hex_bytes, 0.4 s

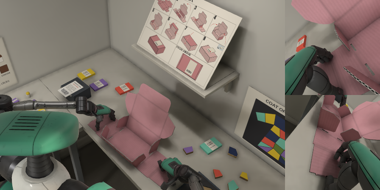R 105 1171 752, -7 99 15, -50 -17 85, 27, tips 14 16 107, 17 73 108, 6 43 74, -10 40 66, -22 39 60. L -180 1155 1039, 0 100 1, -71 1 -70, 81, tips 11 -1 125, 21 -99 126, 4 -95 125, -12 -99 122, -27 -99 105. Base. Camera 1972, 0 68 74, 100 0 0

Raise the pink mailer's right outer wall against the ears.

7FB80C800800800800E2F8198287EB800800800800800800800800800800800800800800800800800800192800800800800800800800800800800800800800800800800800800
